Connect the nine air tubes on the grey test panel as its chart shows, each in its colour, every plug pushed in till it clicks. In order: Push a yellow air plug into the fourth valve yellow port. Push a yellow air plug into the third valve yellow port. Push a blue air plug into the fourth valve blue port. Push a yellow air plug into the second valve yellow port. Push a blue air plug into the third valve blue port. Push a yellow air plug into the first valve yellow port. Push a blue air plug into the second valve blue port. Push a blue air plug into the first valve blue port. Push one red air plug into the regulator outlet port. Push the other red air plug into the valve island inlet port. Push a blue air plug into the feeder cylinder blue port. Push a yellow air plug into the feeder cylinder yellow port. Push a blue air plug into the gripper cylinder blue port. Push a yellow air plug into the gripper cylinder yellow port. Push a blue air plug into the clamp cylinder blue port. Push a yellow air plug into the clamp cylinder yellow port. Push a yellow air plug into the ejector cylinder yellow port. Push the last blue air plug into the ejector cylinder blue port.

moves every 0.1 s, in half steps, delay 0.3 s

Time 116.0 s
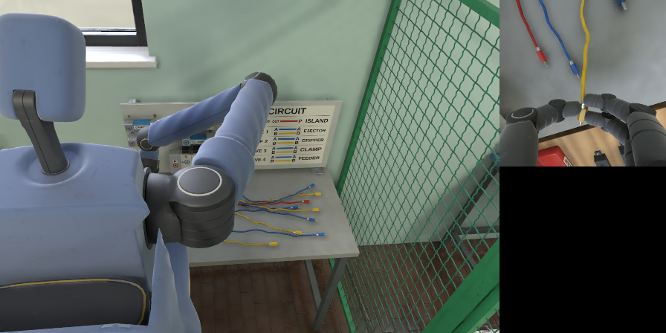C543 R416799512490599512460507409003t500487659i515510660m485514661e516659508

R540496540507536495500
R538494538506534493500t500516489i500489493m500484492e504494500
R538494538504534494500t500516490i500489494
R538494538504536494500t500517489i500488493
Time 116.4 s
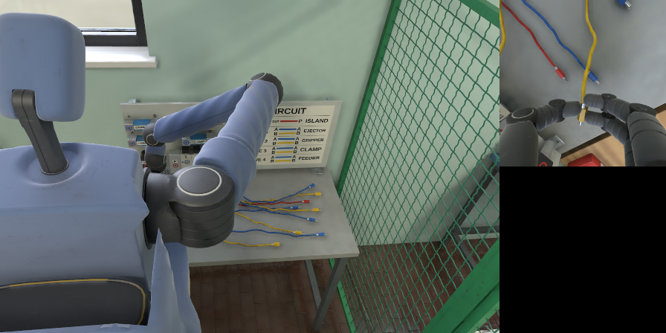C543 R425799521496598517437511423003t500487659i515510660m485514661e521659507

R540494538504536494500
R538494540503534492500m500483491
R538494540503534492500
R538494538503534492500t500515491i500489494m500485493e494500502
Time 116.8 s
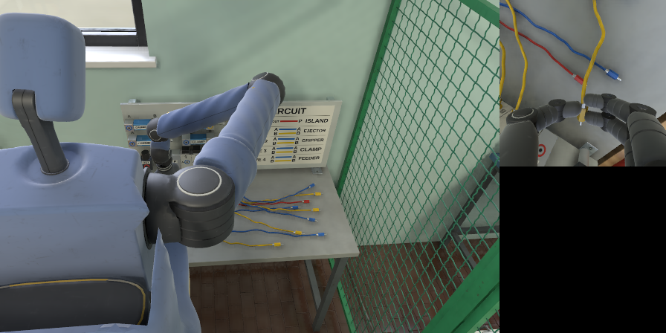C543 R434798530505598520419515443003t500487659i515510660m485514661e522658507

R537496537503534492500t500514491i500490494m500486493e486502504
R528508532501534493500e480514504
R516524528501532493500e474526504
R506536534502520495500e467530505
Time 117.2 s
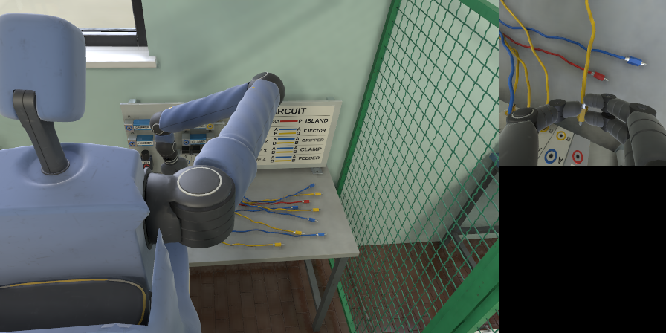C543 R444797540515597519408520467003t500487659i515510660m485514661e522658507

R496536543501508497500t500515490i500489493m500485492
R494522542
R494506533t500517488i500488492m500484491
R496498517t500519487i500486491m500482490
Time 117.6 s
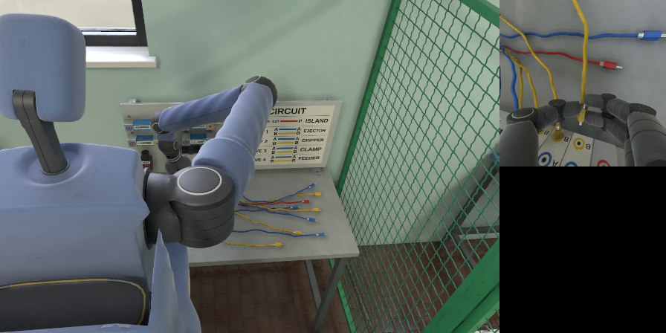C543 R447804548522596515404524486003t500487659i515510660m485514661e517662508

Rt500518488i500487492m500483491
Rt500515491i500490494m500485493
Rt500514491m500486493
R498496501
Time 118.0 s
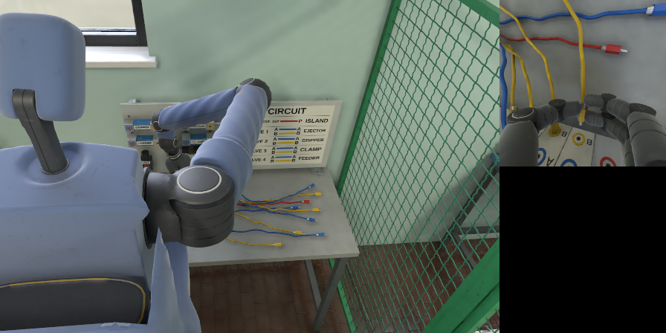C543 R446806554522596515404524486003t500487659i515510660m485514661e512665509

R497496514502498499500
R496494528
R495494530502498499500
R496496528
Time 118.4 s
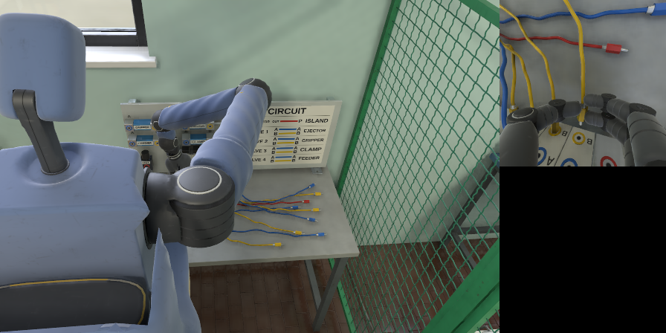C543 R446806555522596516404524486003t500487659i515510660m485514661e512665509

R498496522500498500500
R496496517
hold
Rt500516490i500488493m500484492
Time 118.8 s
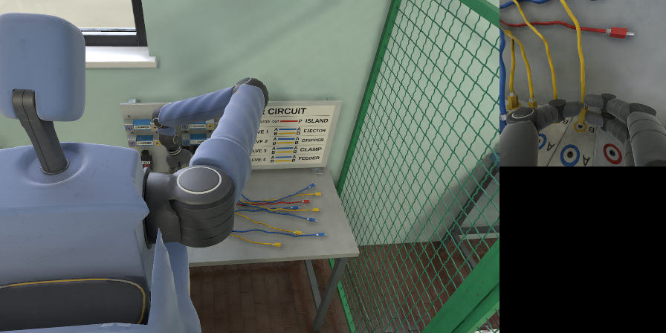C543 R446805562522596517404525485003t500487659i515510660m485514661e510665509

R498496501t500518488i500487492m500483491
Rt500520487i500485491m500482490
hold
R497498508t500520486
R495498515m500481489
R495496519e482502503
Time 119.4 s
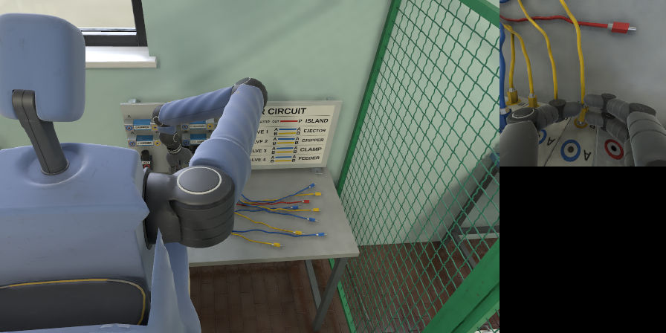C543 R446805563522596517404524484003t500487659i515510660m485514661e509665509

R497496523503500501500e486498504
R497496519
hold
hold
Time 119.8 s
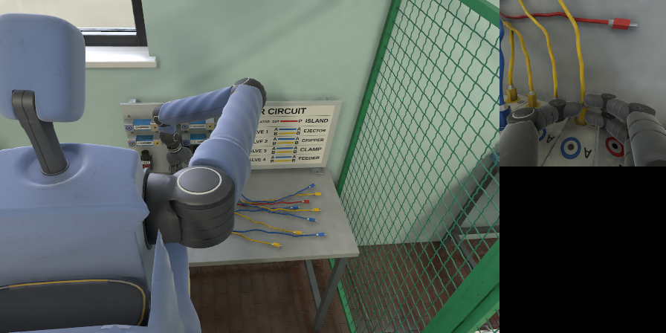C543 R445805565522596517404524484002t500487659i515510661m485514661e508665509

R498496505m500481490
R497496497500502500500t500513490i500492493m500487493
R498496496t500500496i500503497m500499497
Rt500491499i500511499m500507499
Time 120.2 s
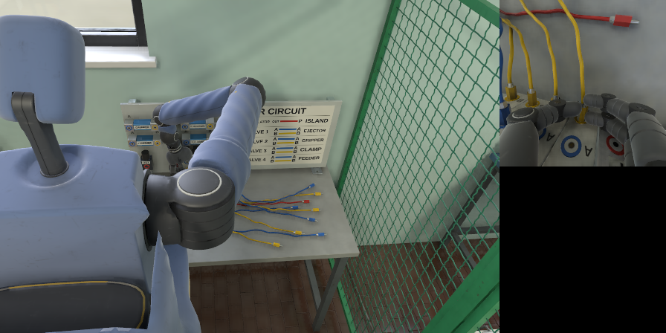C543 R445805566521596517404524484002t500487659i515510661m485514661e507665509

Rt500490500i500511500m500509500
Rt500490501i500509501m500509501
Rt500496501i500504501m500504501
Ri500501500m500501500
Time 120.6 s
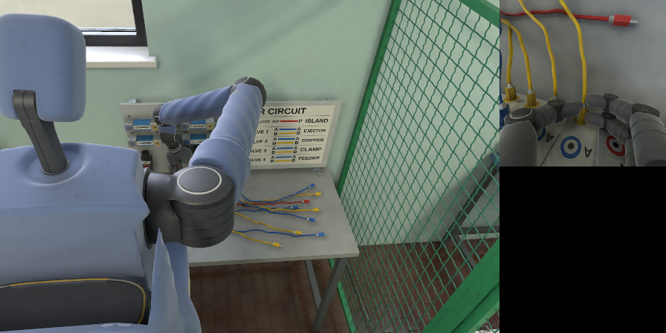C543 R445806566521596517404524484008t500484657i515515659m485515659e508665510

R498494496t500501500i500499500m500499500
R495482487
R493468477
R498454468500502500500
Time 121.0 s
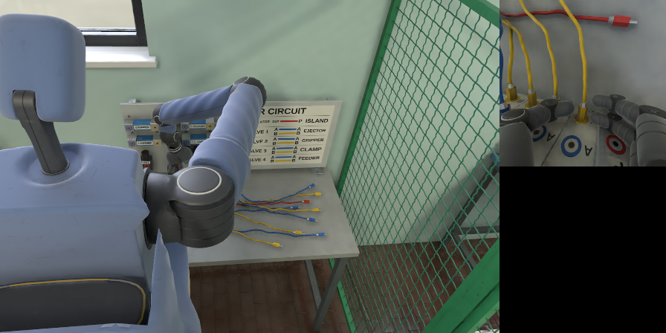C543 R445805566521596517404524484024t500476659i515523660m485523660e508664509

R507446465500506500500
R530444464498512501500
R553444465499520503500e564468486
R574452465499526503500e577464481
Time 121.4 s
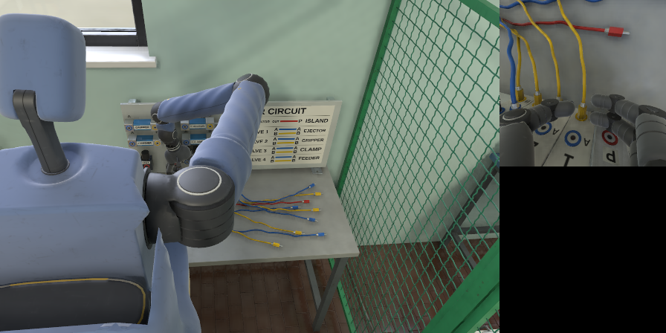C543 R445799561521596517404524485023t500476658i515522660m485522660e511661509

R585462460497528503500e571454479
R591474458497530503500e576462475
R593484459500530504500e586480466
R596502454499530503500
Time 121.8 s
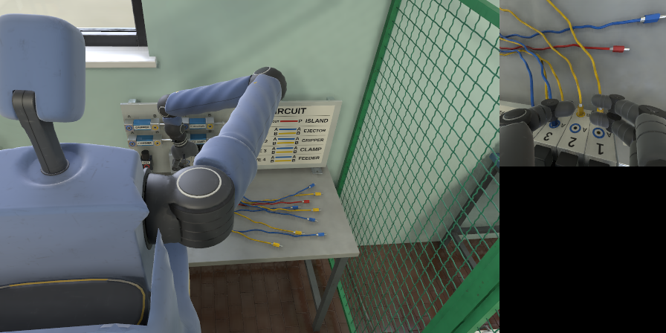C543 R456788554521597515402522498023t500476658i515522660m485522660e525653507

R594502461499530503500
R593516459500530504500
R593518457502528504500e583510450
R593516457501528502500
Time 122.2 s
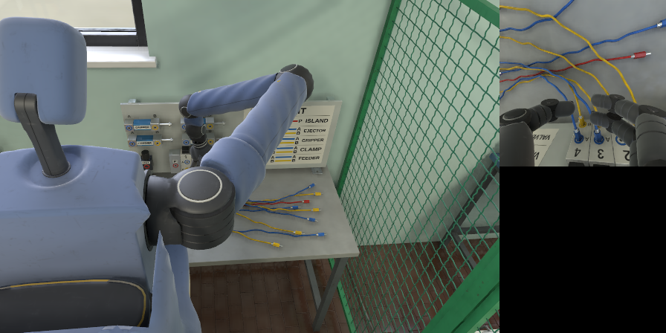C543 R477785545521597510404518520023t500476658i515522660m485522660e544647499

R593516457502528504500
R591520458502528504500
R591518458502528504500
R593518457503528503500
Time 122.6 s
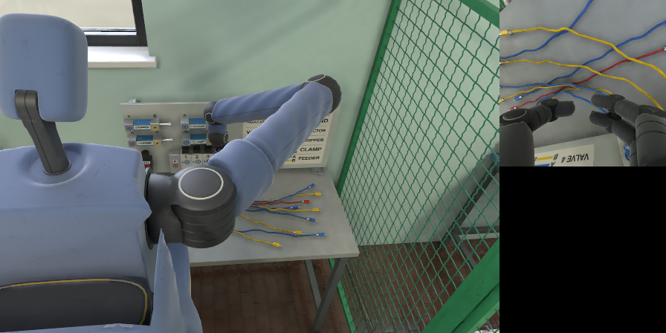C543 R498789536520598506410515541023t500476658i515522660m485522660e563649489

R593516457503528503500
R591516458503530503500
R591516458503528501500
R591518458503528501500
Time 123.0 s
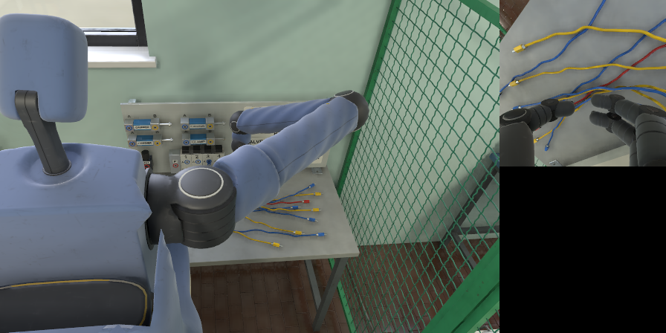C543 R520794527517598504421512560023t500476658i515522660m485522660e581653474

R591518458503528503500
R591518458505528502500e553500424
R593518457505528502500e547496426
R593516457504528500500
